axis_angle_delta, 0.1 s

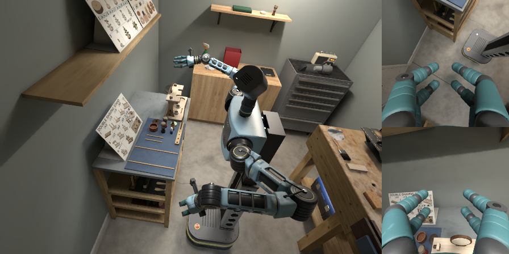R 485 -591 492, 97 8 -21, 6 -99 -12, 59, tips 18 -37 131, 19 38 131, -19 37 131, -19 -37 131. L 262 418 342, 25 -26 -93, -87 -48 -10, 21, tips 19 18 131, 19 -19 131, -19 -19 131, -19 18 131. Base. Camera 305 821 1155, 0 -74 -67, -99 -10 11

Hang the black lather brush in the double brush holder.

right position: 2.1 3.8 -2.1; rotation: 0.43 0.88 0.19 18.2; gripper: 5.1; thumb: 0.0 0.5 0.0; index: 0.0 -0.5 0.0; middle: 0.0 -0.5 0.0; ring: 0.0 0.5 0.0
left position: 0.0 0.0 0.0; rotation: -0.44 0.90 -0.01 0.2; gripper: 2.1; thumb: 0.0 0.0 0.0; index: 0.0 0.0 0.0; middle: 0.0 0.0 0.0; ring: 0.0 0.0 0.0
base: 0.0 0.0 0.0
